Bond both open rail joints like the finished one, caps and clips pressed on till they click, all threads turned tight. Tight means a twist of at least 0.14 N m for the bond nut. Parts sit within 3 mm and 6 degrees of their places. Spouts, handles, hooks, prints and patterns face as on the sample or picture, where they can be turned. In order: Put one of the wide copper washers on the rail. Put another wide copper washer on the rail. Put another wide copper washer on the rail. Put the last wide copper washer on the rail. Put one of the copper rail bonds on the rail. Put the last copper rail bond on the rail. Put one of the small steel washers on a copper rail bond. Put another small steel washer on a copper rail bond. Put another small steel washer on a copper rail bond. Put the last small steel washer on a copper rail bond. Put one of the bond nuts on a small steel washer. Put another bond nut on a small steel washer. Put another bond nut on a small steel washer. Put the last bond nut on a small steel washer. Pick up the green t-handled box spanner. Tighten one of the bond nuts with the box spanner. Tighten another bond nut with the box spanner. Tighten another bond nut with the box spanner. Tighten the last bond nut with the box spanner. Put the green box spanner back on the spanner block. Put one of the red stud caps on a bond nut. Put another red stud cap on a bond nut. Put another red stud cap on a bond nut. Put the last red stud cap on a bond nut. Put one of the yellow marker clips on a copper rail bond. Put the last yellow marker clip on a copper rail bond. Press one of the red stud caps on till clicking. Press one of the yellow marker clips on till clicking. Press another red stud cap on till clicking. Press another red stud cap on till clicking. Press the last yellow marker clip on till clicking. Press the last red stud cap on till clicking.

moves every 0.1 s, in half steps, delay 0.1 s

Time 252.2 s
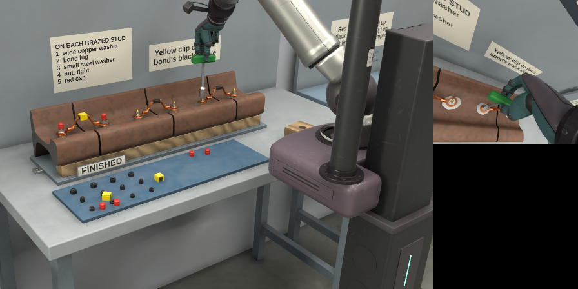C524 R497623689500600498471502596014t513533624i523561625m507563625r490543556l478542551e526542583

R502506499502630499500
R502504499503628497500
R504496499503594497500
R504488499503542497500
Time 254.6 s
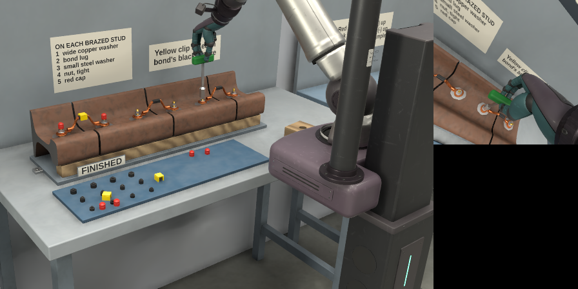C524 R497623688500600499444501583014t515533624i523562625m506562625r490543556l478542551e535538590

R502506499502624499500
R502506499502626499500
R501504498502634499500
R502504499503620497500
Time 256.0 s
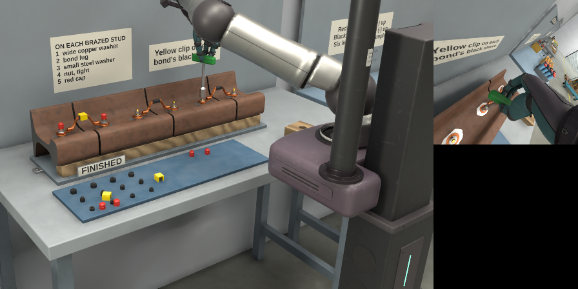C524 R497623688500600500553500585014t515533624i523562625m506562625r490543556l478542551e503570577

R502488501499414502500
R504492499499382502500
R503496497499372502500
R503498497502374501500t504530487m500486493
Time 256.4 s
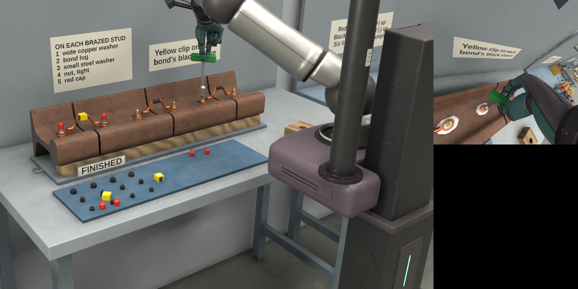C524 R497622689500600498509502600014t515533624i523562625m506562625r490543556l478542551e509559575

R499496498502376501500e640390579
R499494498501376502500
R499490498503372503500e621460602
R501490498503366505500e600492609
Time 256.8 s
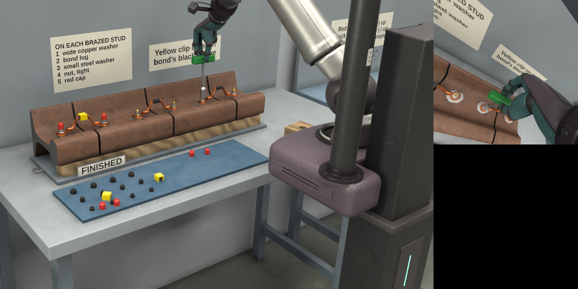C524 R497623688502600498442503581014t515533624i523562625m507562625r490543556l478542551e530539586

R501488498501360504500e574526614
R502494499499366504500e552548612
R504504499499404504500t504529488m498486494
R506514500499460504500
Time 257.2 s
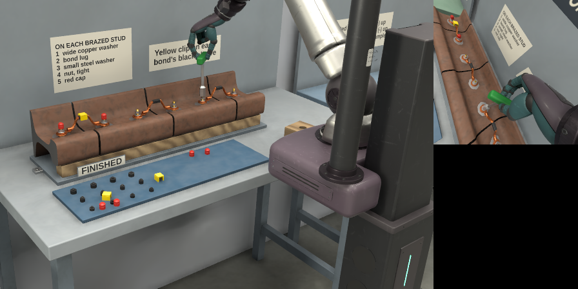C524 R497622688502600500402502518014t515533624i523562625m507562625r490543556l478542551e544540603

R504512499499532504500
R501508498499590502500
R502506499500626500500e451460401
R502508499500638500500
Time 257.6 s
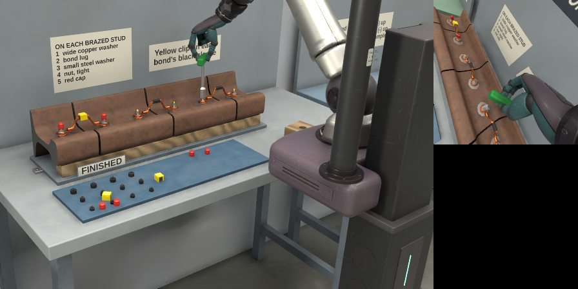C524 R497623688501600500406501535014t514533624i523562625m506562625r490543556l478542551e545540604

R504508501500636500500
R504508501500630500500t505530487m500485493e376542395
R506508502500624500500e356582399
R504506501502622499500e349616410
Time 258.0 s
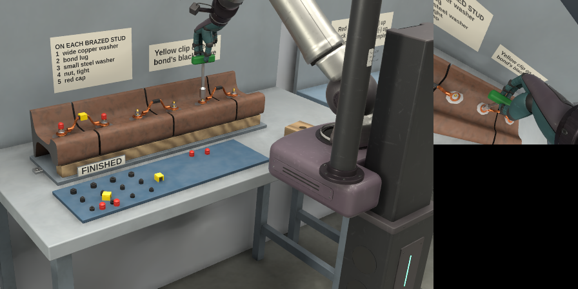C524 R497623688500600498456501590014t515533624i523562625m506562624r490543556l478542551e531539587

R502504499502626499500t504532486i498483494
R501504498503634497500
R502502499503628497500
R502494499503590497500t505531487i497484494
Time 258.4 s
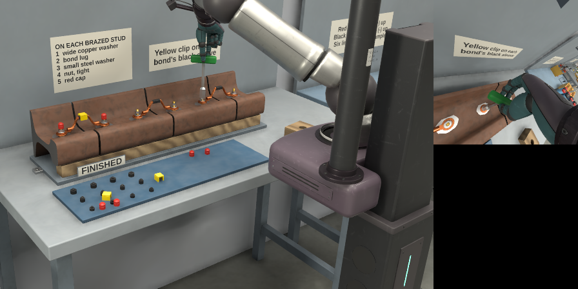C524 R497623689499600499526501596014t514533624i524561625m507562625r490543556l478542551e509559575

R504486499502534499500t505530487i497485494
R504486499500462500500t505529488m499486494e516464488
R502488499499408502500t504528488i497486494m499487494
R503494497500378500500
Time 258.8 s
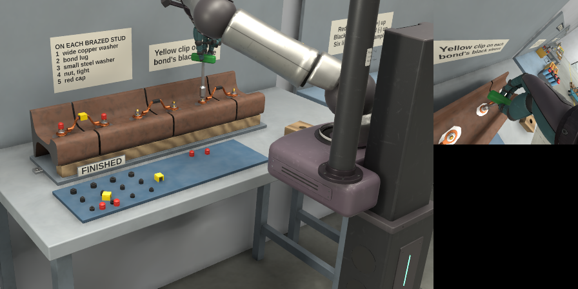C524 R497622689500600499539501592014t515533624i524561625m507562625r490543556l478542551e504568576

R503498497500372500500
R501498498502374501500e635370565
R499496498501376502500t504530487i497485494m499486493
R499492498503374503500
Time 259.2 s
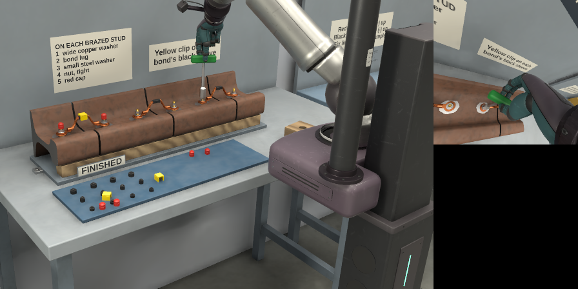C524 R497623688501600498469502595014t515533624i524562625m507562625r490543556l478542551e521546580

R499490498503370505500e616468605
R501488498501364504500
R501490498501358504500t505531486i498484494m498485493
R504498499501376504500
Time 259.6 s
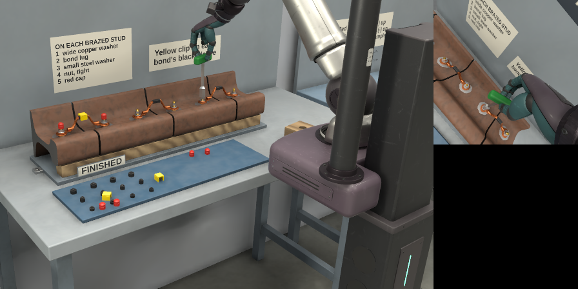C524 R497622688502600499412502548014t515533624i523562625m507562625r490543556l478542551e540537596

R506508500499420504500
R506514500499482504500
R502512499499552502500e483482464
R501508498500604500500e464462419
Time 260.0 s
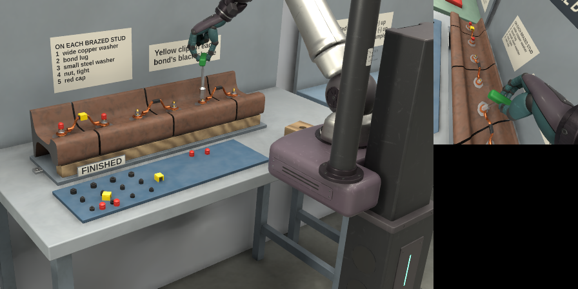C524 R497623688500600500401500510014t515533624i524562625m505562625r490543556l478542551e546543608

R502508499498630499500e442466396
R504508499498638499500
R506508502500634500500
R504508501502628499500
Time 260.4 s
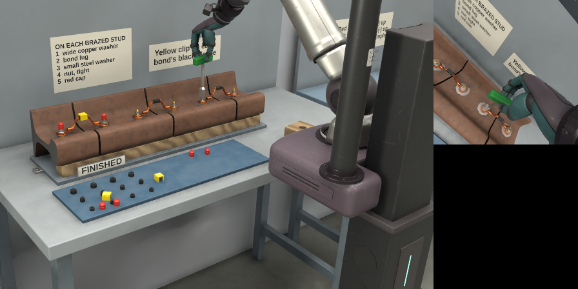C524 R497623688501600499431501572014t515533624i524562625m505562624r490543556l478542551e539538594

R504508501502624499500e353592401
R502506501502624499500
R502504499502628499500t504532486i497483494
R501504498502636499500
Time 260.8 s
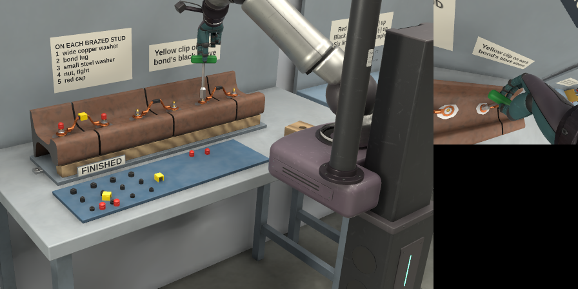C524 R497623689500600498495502600014t515533624i524562625m505562624r490543556l478542551e518548578

R502504499503618497500
R504504499503578497500
Rt504530487i497484494m500486494
hold
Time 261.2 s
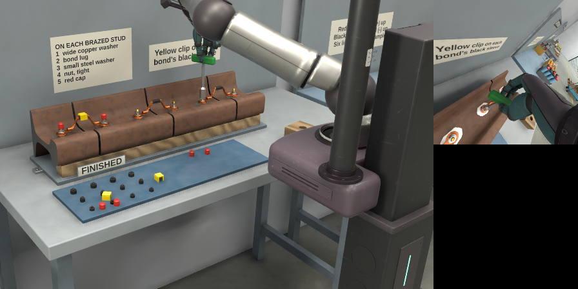C524 R497623689500600500551500586014t515533624i524562625m505562624r490543556l478542551e504569576

hold
hold
R502496499
R502488499500494500500t504529488
R500486500499454502500e516458482
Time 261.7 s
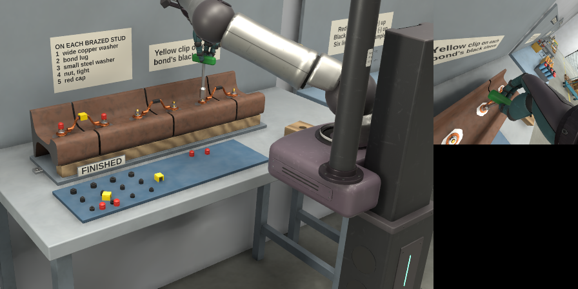C524 R497623688501600500553500584014t515533624i523562625m506562625r490543556l478542551e503571577

R500488500499410502500e541410480
R502492499499380502500e576370496
R505496497502372501500
R503498497502374501500t504528488i499485494m500487494
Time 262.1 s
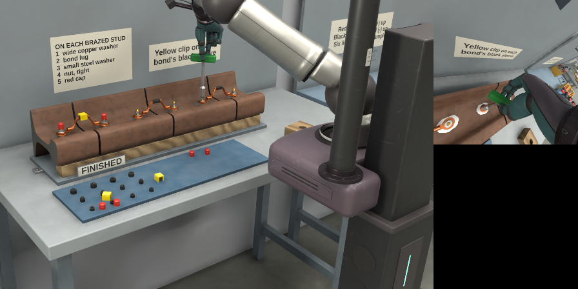C524 R497622688500600498508502600014t515533624i523562625m506562625r490543556l478542551e509559575

R501496498502376501500
R499492498501376502500e639424595
R499490498503370505500e621462602
R499490498501364504500t503527489i497486495
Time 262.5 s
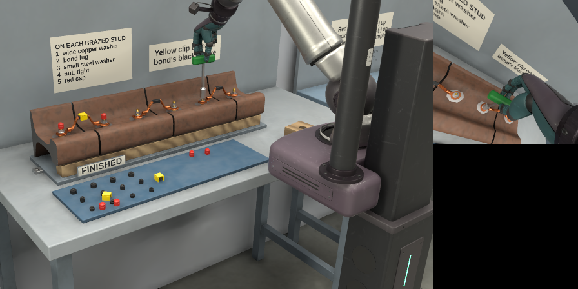C524 R497623688502600498441503580014t515533624i524561625m507562625r490543556l478542551e531539586

R501490498501358504500m498488495
R502494499501370504500i497487495
R506504500498410506500
R506512500499468504500t504527489i498486495
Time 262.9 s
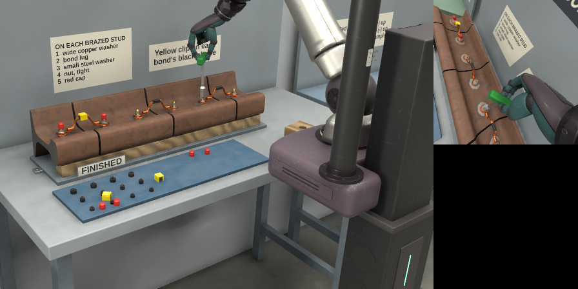C524 R497622688502600500401502517014t514533624i523562625m506562625r490543556l478542551e544541604

R504512499499540502500
R501508498500596500500e469462427
R502506499500626500500t504528488i498485494m500486494e447462400
R504508501500636500500
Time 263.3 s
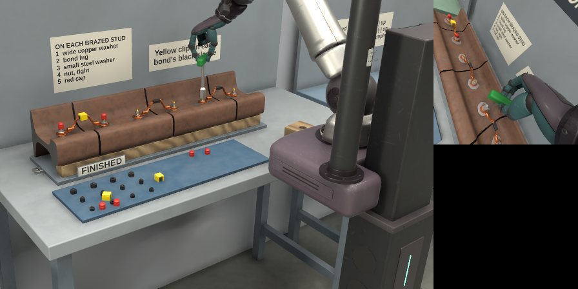C524 R497623688501600500407501537014t514533624i523562625m506563625r490543556l478542551e545540604

R506508502500634500500
R504508501500630500500t504530487i498485494e374546394
R504506501500626500500e354586399
R502506501502624499500t504531486i497484494m499485493
